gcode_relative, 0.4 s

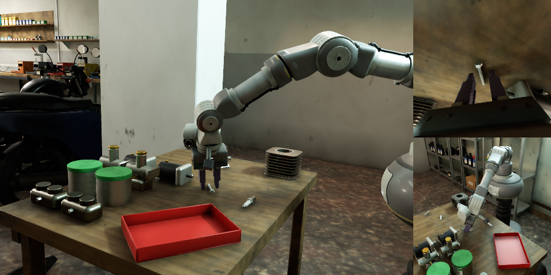R 611 269 24, 13 -33 -94, 78 62 -11, 31. Camera 155 1111 356, 48 -86 -20, -87 -49 4

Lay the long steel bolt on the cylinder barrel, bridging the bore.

G91 G1 X1.5 Y-0.7 Z-2.9 A0.0 B0.0 C0.0 S0.0
